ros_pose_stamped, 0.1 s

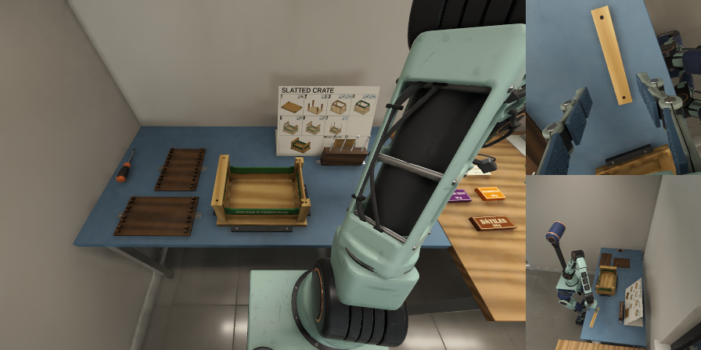R 322 -303 176, 0 1 -100, -98 18 0, 60. Base. Head 0 53. Camera -6 135 688, 61 0 -79, 0 -100 0
pose: {position: {x: 0.3218, y: -0.3026, z: 0.1760}, orientation: {x: -0.642, y: 0.767, z: 0.002, w: 0.003}}
gripper: {position: 0.0600}
base: {forward: 0.0000, left: 0.0000, turn_left: 0.000}
head: {pan: 0.001, tilt: 0.918}

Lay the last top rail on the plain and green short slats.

pose: {position: {x: 0.3218, y: -0.3026, z: 0.1705}, orientation: {x: -0.642, y: 0.767, z: 0.002, w: 0.003}}
base: {forward: 0.0000, left: -0.0002, turn_left: 0.000}
